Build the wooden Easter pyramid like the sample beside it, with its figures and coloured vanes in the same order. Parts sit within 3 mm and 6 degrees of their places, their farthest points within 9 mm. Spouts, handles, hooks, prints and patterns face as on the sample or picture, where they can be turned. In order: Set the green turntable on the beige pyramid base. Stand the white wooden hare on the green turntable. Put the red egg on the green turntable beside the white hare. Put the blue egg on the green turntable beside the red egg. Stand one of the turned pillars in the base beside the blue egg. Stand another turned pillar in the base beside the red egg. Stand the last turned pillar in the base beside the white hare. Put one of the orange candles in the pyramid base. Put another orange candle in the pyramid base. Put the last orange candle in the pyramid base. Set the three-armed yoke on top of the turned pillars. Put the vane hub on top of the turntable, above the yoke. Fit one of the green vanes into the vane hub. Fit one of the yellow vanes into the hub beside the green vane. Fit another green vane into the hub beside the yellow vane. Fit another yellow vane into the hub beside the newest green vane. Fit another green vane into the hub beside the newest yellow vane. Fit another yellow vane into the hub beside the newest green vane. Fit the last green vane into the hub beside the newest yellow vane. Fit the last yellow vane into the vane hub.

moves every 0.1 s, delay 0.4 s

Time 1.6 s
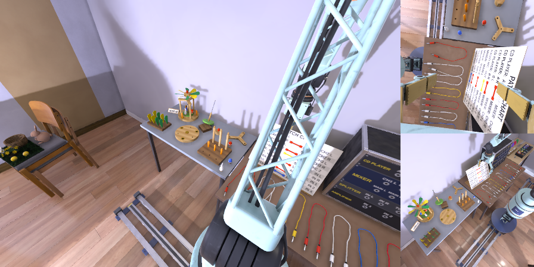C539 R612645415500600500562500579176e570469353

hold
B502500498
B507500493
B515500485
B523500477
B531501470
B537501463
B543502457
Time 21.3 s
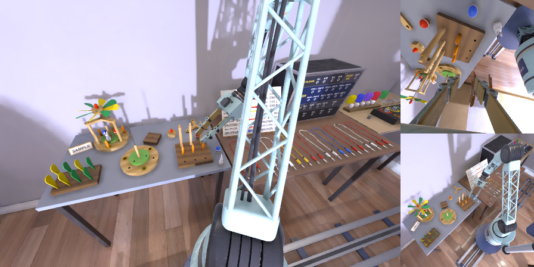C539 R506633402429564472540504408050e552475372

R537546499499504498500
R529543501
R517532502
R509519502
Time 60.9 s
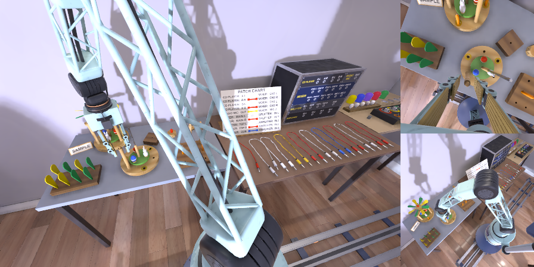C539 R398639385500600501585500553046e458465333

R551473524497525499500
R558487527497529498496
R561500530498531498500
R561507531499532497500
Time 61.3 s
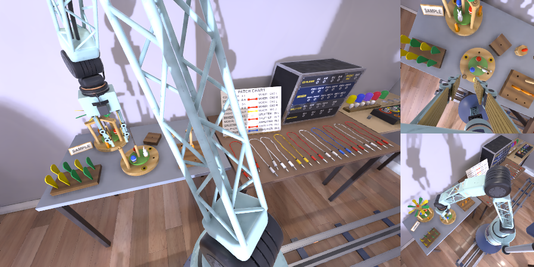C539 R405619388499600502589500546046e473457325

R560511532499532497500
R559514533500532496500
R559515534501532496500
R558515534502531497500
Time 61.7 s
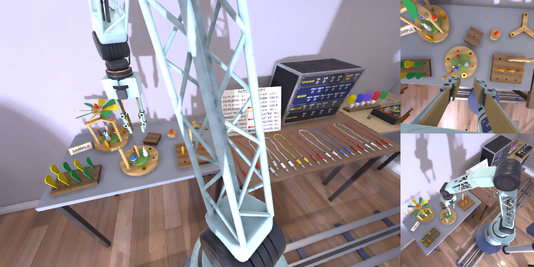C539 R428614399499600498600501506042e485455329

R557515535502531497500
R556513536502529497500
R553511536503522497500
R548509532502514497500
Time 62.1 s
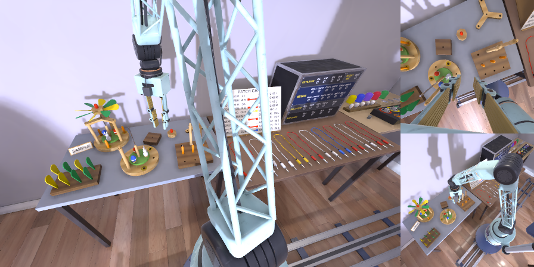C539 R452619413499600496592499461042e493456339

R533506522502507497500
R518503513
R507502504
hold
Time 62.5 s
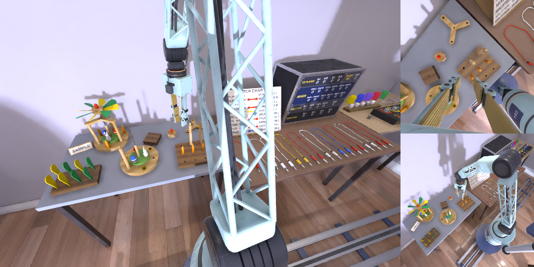C539 R474624428499600497573499431042e501459348

R500501500501500499500
hold
hold
hold
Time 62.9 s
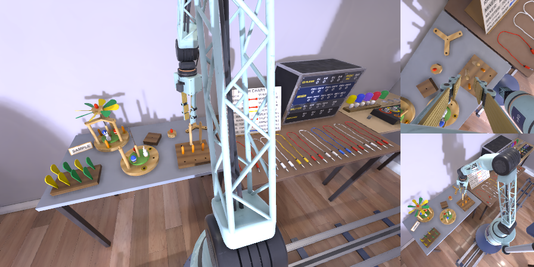C539 R481625433500600498570499428042e502460350

hold
R500508501
R500518501
R500529501
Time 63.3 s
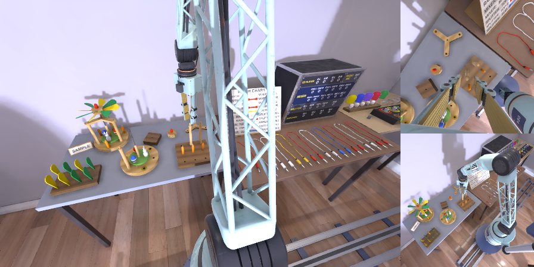C539 R481625433501600499570499428042e502460350

R500533500501500501500
R500530499
R500522499501500501467
R500512500
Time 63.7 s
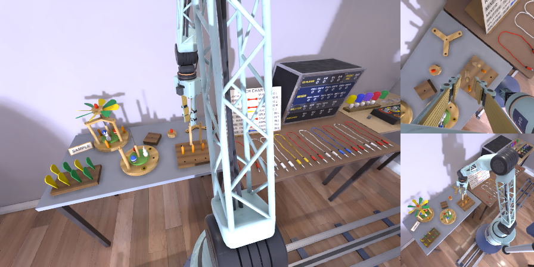C539 R481630433501600499570498428042e501461352

hold
hold
hold
hold
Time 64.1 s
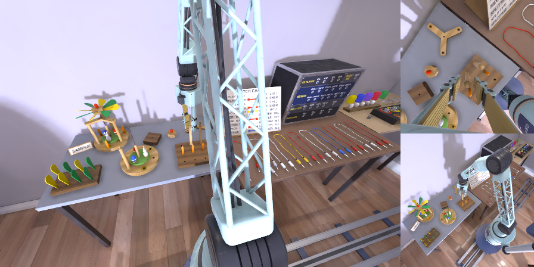C539 R481642433500600500570500428035e500466360

hold
R500498500
R500494500
R500484500
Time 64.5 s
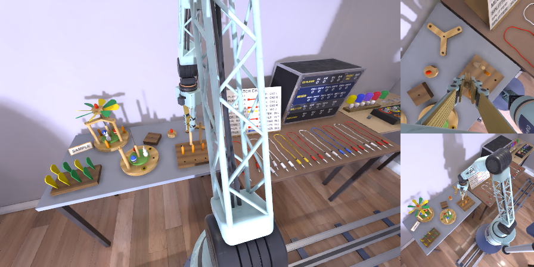C539 R481642433500600500570500428016e500466360

R497474500500499500500
R485470499500496499500
R470472499500490499500
R454480499501481497500
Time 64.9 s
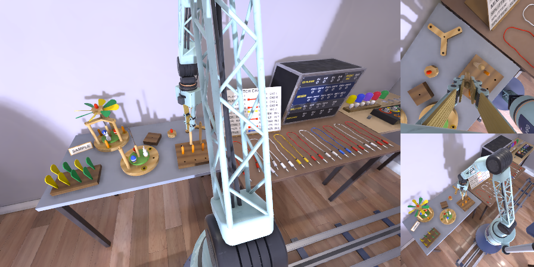C539 R481639433500600500570500428016e500465358

R444487498502473497500
R437494497501468497500
R436497495500466498500
R435501494499465500500
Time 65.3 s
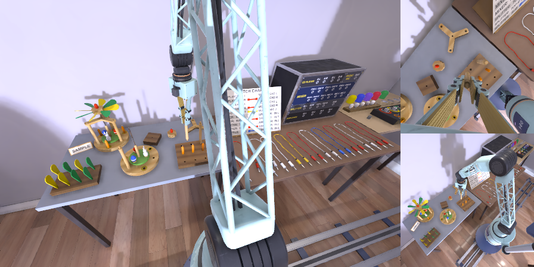C539 R470628432502600501580499439016e496461351

R436503492499465501500
R436506491498465502500
R437508489496465503500
R438512488496466504500
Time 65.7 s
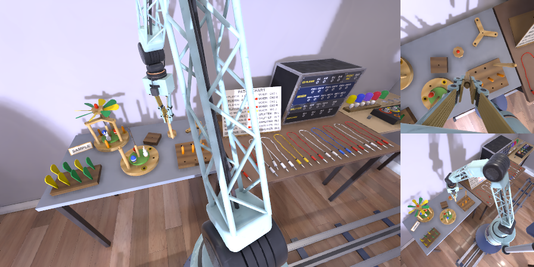C539 R444626430507600504598494483016e482464349

R440513487496469505500
R444515486497478505500
R451515487498488504500
R467512490499495503500
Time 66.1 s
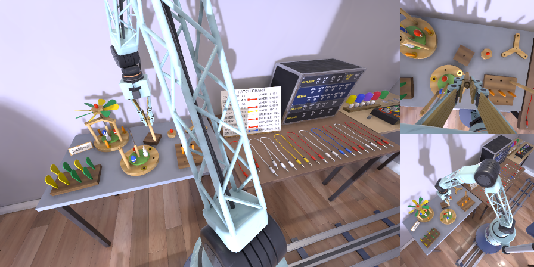C539 R418629426505600502594495533016e468469351

R483507495
R494503498
R499501500
hold
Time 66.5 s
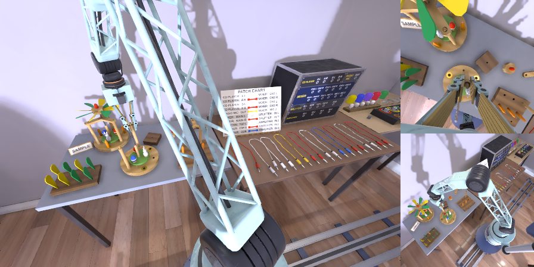C539 R399634420502600500585498553016e457474352

hold
hold
hold
hold
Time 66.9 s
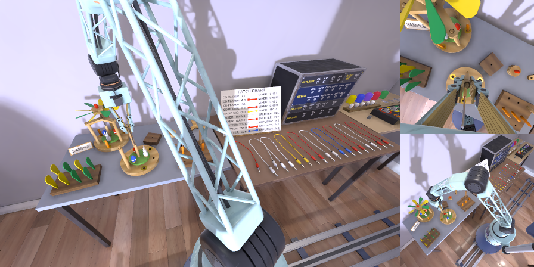C539 R397635420500600500585500553016e456475352

R500505501
R500510501
R500513501
R500513500500500501500
R500513500
R500513500
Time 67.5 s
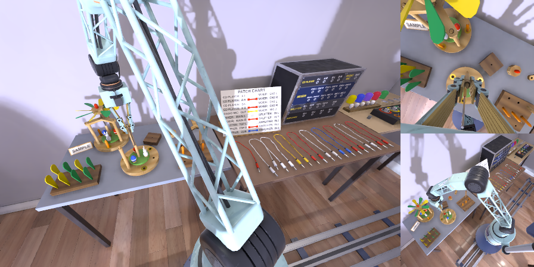C539 R397636420500600500585500553016e456476353

R500516500
R500517500
R500518500
R500520500
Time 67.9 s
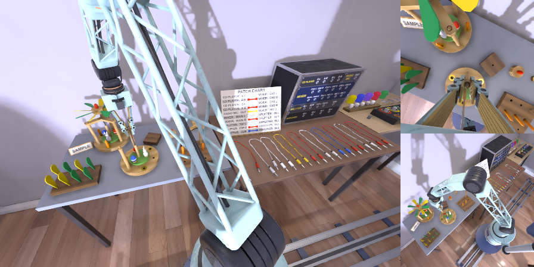C539 R397640421500600499585501553016e454477355

R500521499
R500521499
hold
hold
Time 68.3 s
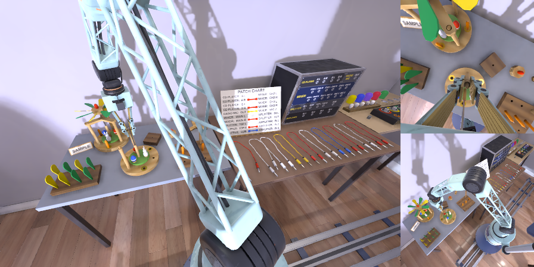C539 R396641421500600499585501553016e454477356

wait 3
R500513500
R500509500
R500505500500500500500
R500502500500500500530
R500501500
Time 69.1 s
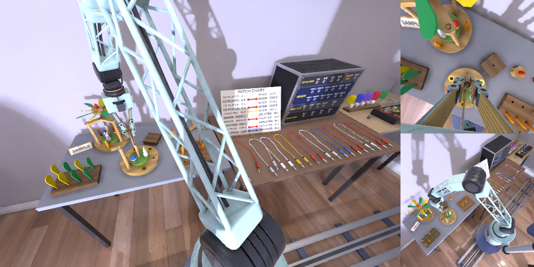C539 R397642421499600500585501553016e454478355

hold
hold
hold
hold
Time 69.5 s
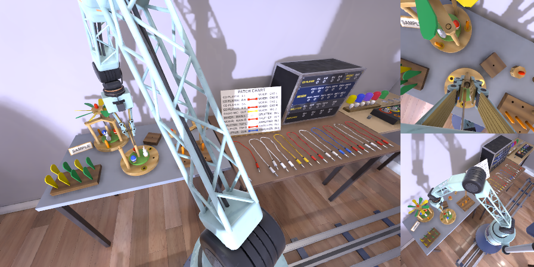C539 R397642420499600500585501553019e454477355

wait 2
R500498500
R500494500
R500485500
R500476500
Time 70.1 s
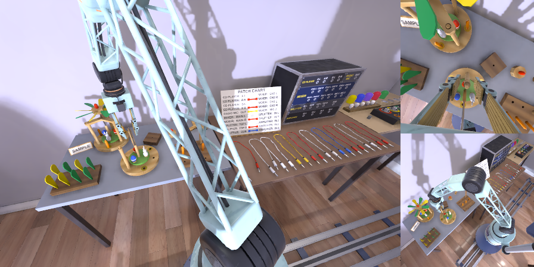C539 R397642420499600500585501553046e454477355

R502466500
R505460501
R518456503
R533459506499502501500
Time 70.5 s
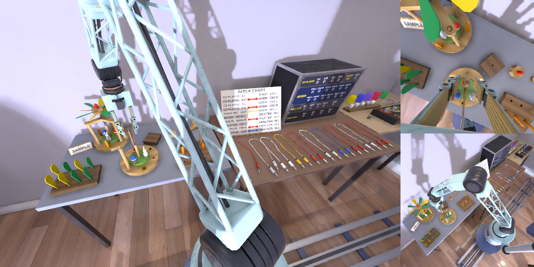C539 R397637420499600500585501553046e456475353

R548466508499504502500
R557476509498505502496
R561486509498506501500
R564493509498507501500
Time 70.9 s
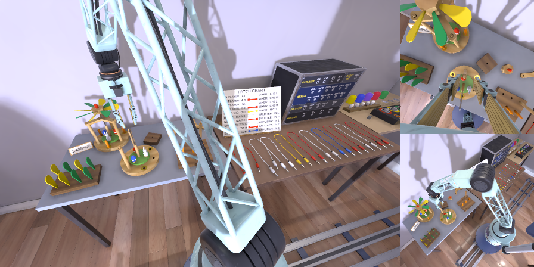C539 R404619422499600500585501552046e466467346

R564499509498507500500
R565503510499507499500
R564508510499507497500
R565509509499507496500
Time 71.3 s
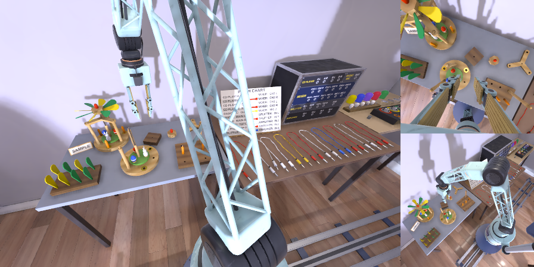C539 R428612425494600499589506545042e483460343

R564513510500507496500
R563514510501506495500
R563517510501506494500
R561518510501506494500
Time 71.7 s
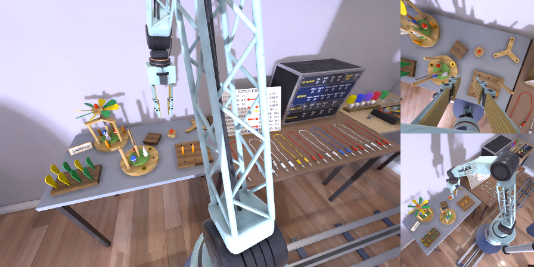C539 R455614429494600497593507535042e495458344

R557519509501505495500
R550517508
R534512506
R519508503
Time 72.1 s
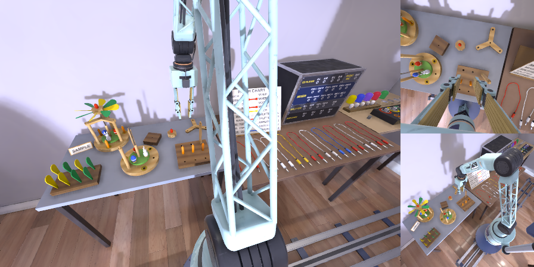C539 R481620434497600498596503527042e504459347

R506504501500500497500
hold
hold
R500500500
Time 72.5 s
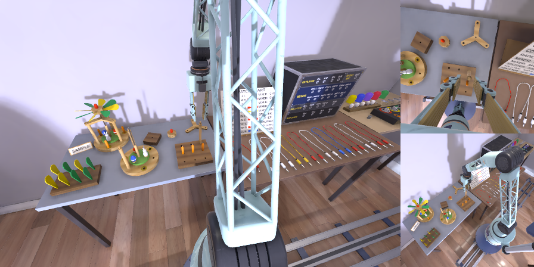C539 R496625436498600499597502525042e510460351

hold
hold
hold
R500508500
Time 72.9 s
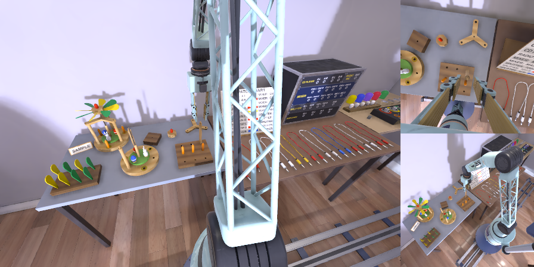C539 R496625436500600499597500525042e509460352

R500517500
R500528500
R500533499501500500500
R500530500
R500522500501500500467
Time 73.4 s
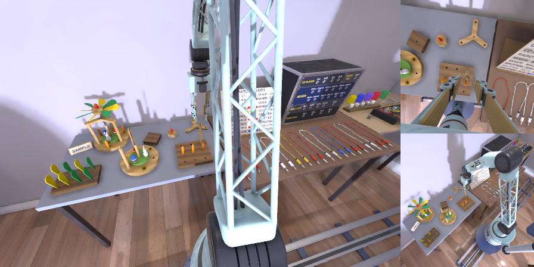C539 R496627436501600499597500525042e508461354

R500511500
R500505500
hold
hold
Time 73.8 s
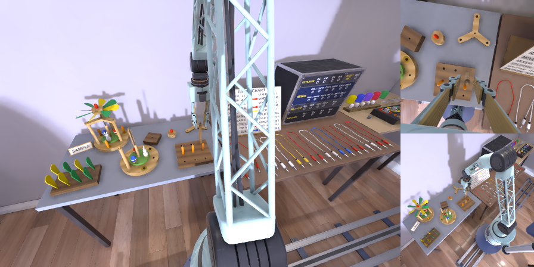C539 R496640436501600499597500525042e507466362

hold
hold
R500498500
R500493500
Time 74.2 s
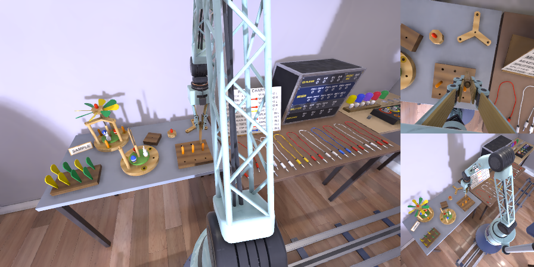C539 R496642436501600500597499525017e507466362

R500482500
R497473499
R485470493500498500500
R470474487501495500500
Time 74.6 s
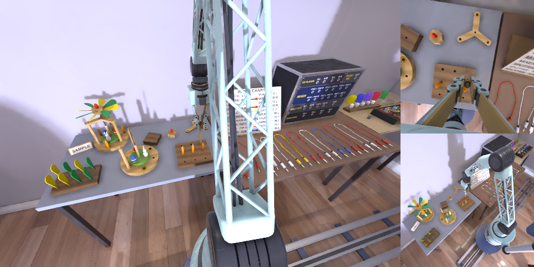C539 R496641436501600500597499525016e507466361

R456484480502490500500
R447494476503486500500
R441502472502484500500
R440503471501483501500
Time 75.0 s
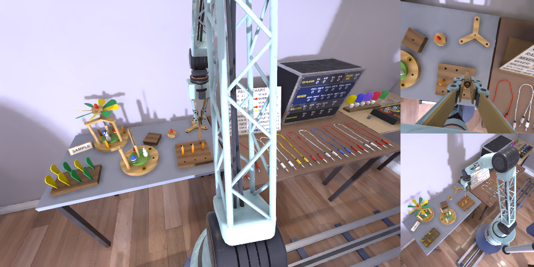C539 R492631434501600500596499527016e506461352

R440505471499483502500
R441507471497483502500
R441509472496484502500
R441510473495484502500
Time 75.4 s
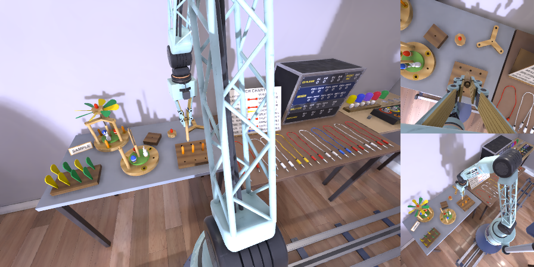C539 R470628424503600505589495545016e495458343

R445510475495487503500
R452510478496492503500
R467508485497496503500
R481505492
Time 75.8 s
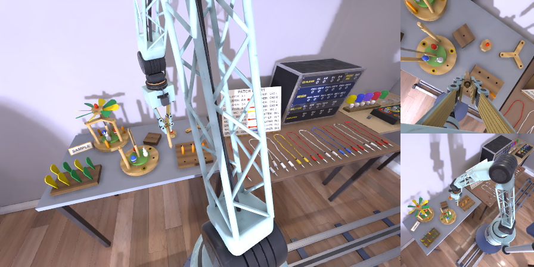C539 R446631412503600504576495565016e482460340

R493502498
hold
hold
hold
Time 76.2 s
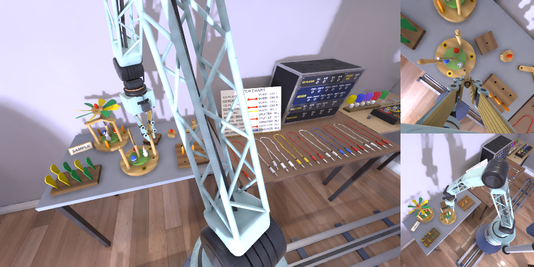C539 R429634404502600500568498573016e474462341

hold
hold
hold
R500505500
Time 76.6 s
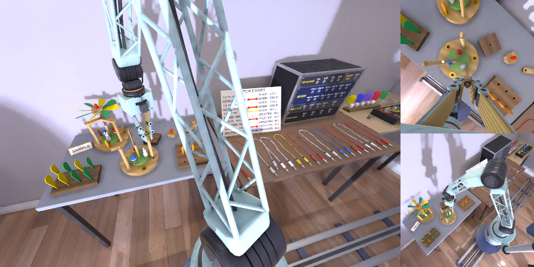C539 R427635404500600499568500573016e474462341

R501510500
R501513500501500500500
R501513500
R500512500
R500513500
R500516500
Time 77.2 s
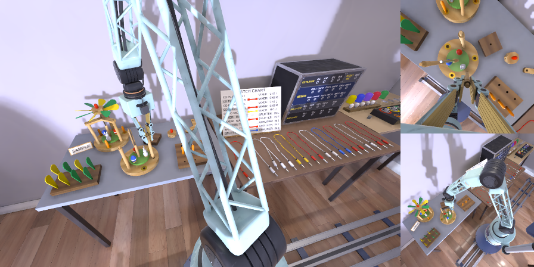C539 R428638404500600499568500573016e473463343

R500517500
R500519499
R500520499
R501521499
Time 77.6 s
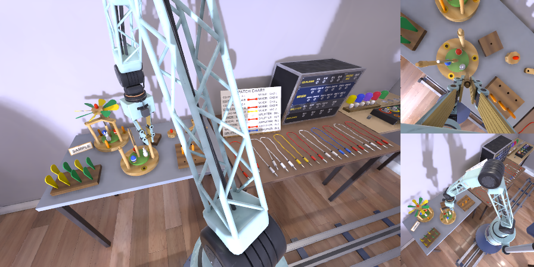C539 R427640404500600500568500573016e472464344

R501520499
R501519499
hold
hold
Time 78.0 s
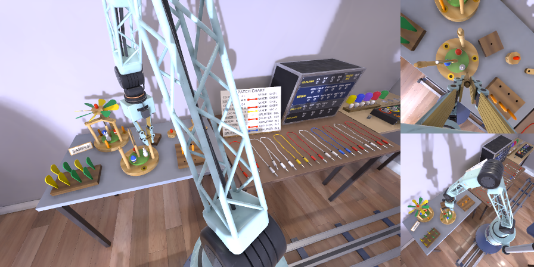C539 R427642404500600501568500573016e471465345

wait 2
R501513499
R501509499
R501505499500500500500
R501502499501500500530
R501501499
hold
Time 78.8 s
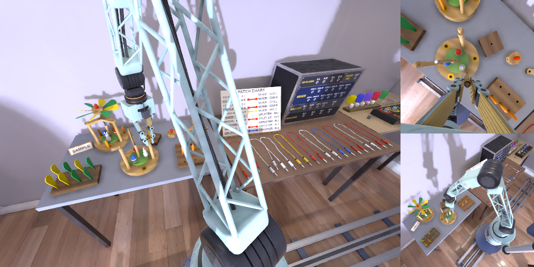C539 R427642404500600501568500573016e471465345

hold
hold
hold
hold
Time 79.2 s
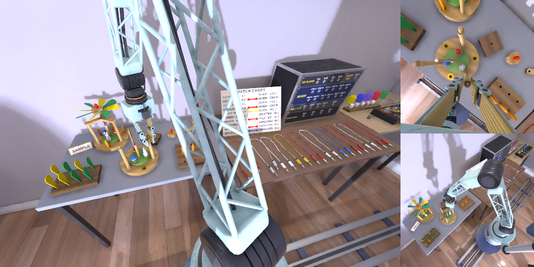C539 R428642404500600502568499573036e472464344

hold
R500497500
R500493500
R500483500
R501474500
R504463500500502500500
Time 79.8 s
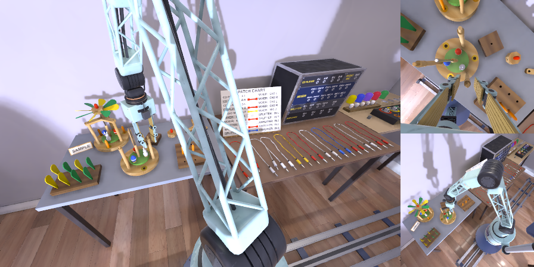C539 R428642404500600502568499573046e472464344

R509458500499506500500
R522458502498517499500
R536468504497528498500
R546489507497536497500
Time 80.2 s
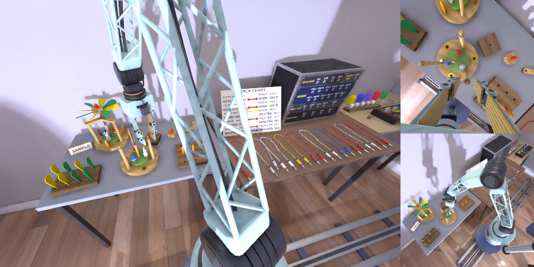C539 R428634404500600502568499573046e477460338

R550509510498540497492
R547527511499542497500
R543536510500542498500
R538543510501541498500
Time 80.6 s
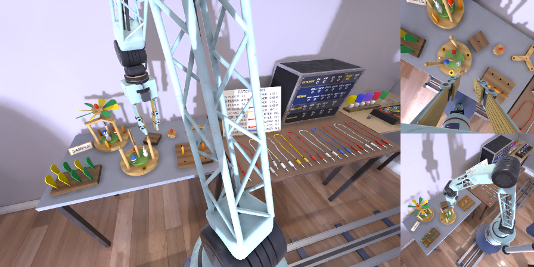C539 R439618405500600500586500551046e487455332

R535546510502540499500
R530547507502534499500
R526544506502527499500
R517533504502515499500
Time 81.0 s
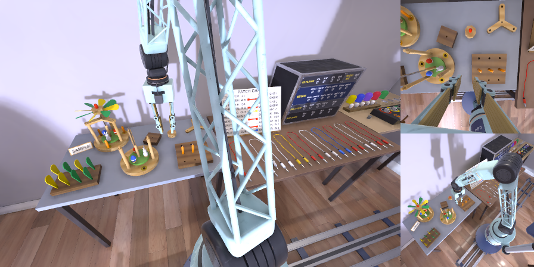C539 R457629409501600497600499493038e491458342

R510520502502506499500
hold
R502503500
hold
